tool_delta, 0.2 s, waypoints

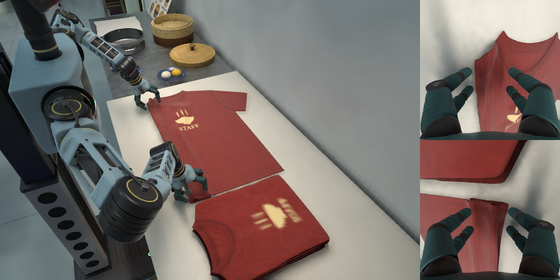R -67 780 589, 32 94 14, -86 35 -38, 61, tips 18 -39 131, 19 38 131, -19 38 131, -19 -39 131. L -298 781 1122, 31 94 14, 86 -35 37, 60, tips 19 38 131, 19 -38 131, -19 -38 131, -19 38 131. Base. Camera 1595, -1 68 73, 100 1 0

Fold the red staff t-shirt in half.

R498503499495500500501t500500500i500502500m500501500r500500500 L500496498505499500499t500500500i500500500m500499500r500499500
